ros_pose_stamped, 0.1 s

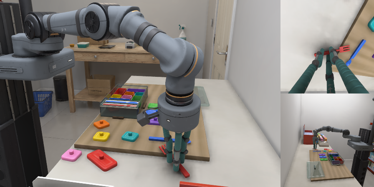R 640 -276 25, 0 19 -98, -91 41 8, 22. Base. Camera 644 -830 409, -17 93 -33, 98 18 0
pose: {position: {x: 0.6403, y: -0.2758, z: 0.0248}, orientation: {x: -0.537, y: 0.838, z: 0.078, w: 0.051}}
gripper: {position: 0.0220}
base: {forward: 0.0000, left: 0.0000, turn_left: 0.000}

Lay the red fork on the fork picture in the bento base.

pose: {position: {x: 0.6388, y: -0.2733, z: 0.0477}, orientation: {x: -0.507, y: 0.858, z: 0.076, w: 0.047}}
gripper: {position: 0.0001}
base: {forward: 0.0000, left: 0.0002, turn_left: 0.000}
